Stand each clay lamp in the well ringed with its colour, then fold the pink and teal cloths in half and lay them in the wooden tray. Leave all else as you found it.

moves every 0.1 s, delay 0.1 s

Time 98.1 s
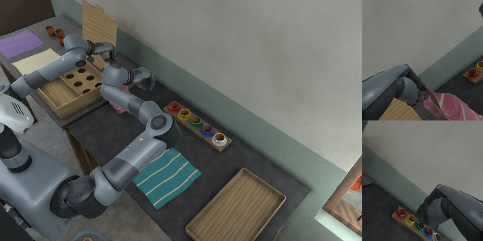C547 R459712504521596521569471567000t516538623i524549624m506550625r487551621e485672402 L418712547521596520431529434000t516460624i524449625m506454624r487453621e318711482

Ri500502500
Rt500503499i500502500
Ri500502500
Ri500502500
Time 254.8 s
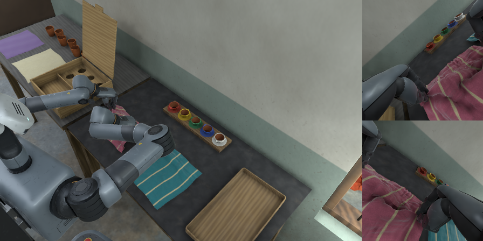C547 R438766484504600503585495552000t517536621i523545623m506544622r487547621e480695411 L411768527505600503415506447000t515464625i524452624m506451625r487452621e307725473

hold
hold
hold
R500494500 L500493500
R500487500499500501500 L500485500499500501500
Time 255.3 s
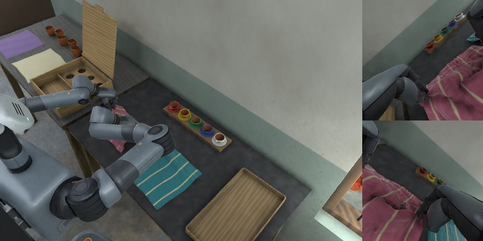C547 R438766484504600503585495553000t517536621i523545623m506544622r487547621e480695410 L411768527505600503415506447000t515464625i524452624m506451625r487452621e307725473

R499476499499500502500 L498474502499501502500
R497468499499501502500e501483498 L496465504499501503500
R491463500498502502500 L488460508499502503500
R482462501498502501500 L480460513499503502500
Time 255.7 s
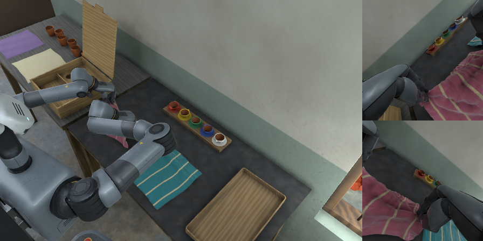C547 R437756483502600502585498552000t517536621i523545623m506544622r487547621e481690409 L410757528502600501415503448000t515464625i524452624m506451625r487452621e308720476

R469466505499503501500 L471465516499504501500
R460472510500505500500e467487523 L466470517499505501500
R459478511500505500500e462479522 L467476516499505501500
R463482510500504500500e463479518 L470481515500504500500
